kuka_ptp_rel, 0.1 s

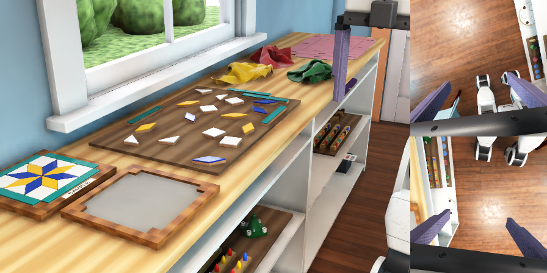R joints 101 34 -86 105 -78 98 -108, 421 -123 241, 0 0 -100, 0 100 0, 128. L joints 103 41 -81 122 107 -99 83, 345 139 252, 0 0 -100, 0 -100 0, 128. Torso joints 335. Base. Camera 1144 118 485, -70 -59 -39, -64 77 -2

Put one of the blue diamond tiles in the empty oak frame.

R: PTP_REL {A1 -0.02, A2 0.21, A3 0.02, A4 0.12, A5 -0.01, A6 -0.01, A7 -0.09}
L: PTP_REL {A1 0.00, A2 -0.31, A3 -0.05, A4 -0.09, A5 -0.05, A6 0.04, A7 0.20}
SET_base({forward 17.4, left -0.1, turn_left -2.34})
